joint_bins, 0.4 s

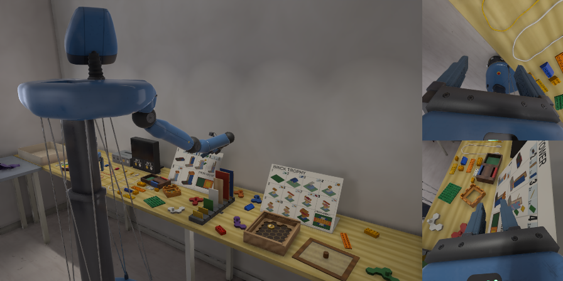R joints 24 50 44 51 -110 73, 651 -292 269, 2 80 -61, 100 3 7, 32. L joints 35 10 105 1 -113 167, 419 449 153, 3 1 -100, 37 -93 0, 94. Torso joints 747. Base. Camera -1082 -992 881, 90 34 -26, 35 -94 -1

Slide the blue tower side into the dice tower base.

126 126 133 128 127 131 86 130 129 125 129 129 126 255 128 133 62 87
